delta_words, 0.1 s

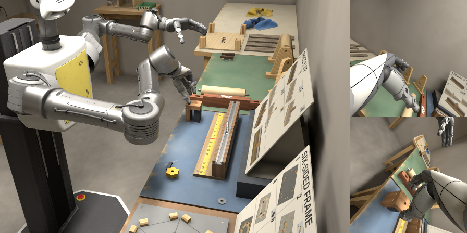R 45 645 1306, 40 91 -10, 25 0 97, 71, tips 12 8 134, 25 95 136, 6 95 135, -11 44 72. L 72 485 1604, 54 38 -75, -84 22 -49, 104, tips 9 10 133, 25 -112 135, 6 -113 135, -11 -113 131. Base. Camera 750, -1 49 87, 100 2 0

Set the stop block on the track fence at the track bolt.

R right 1 down 19 open 1t500500500i500500500m500500500r500500500 L right 0 tipaway 0 B500500500
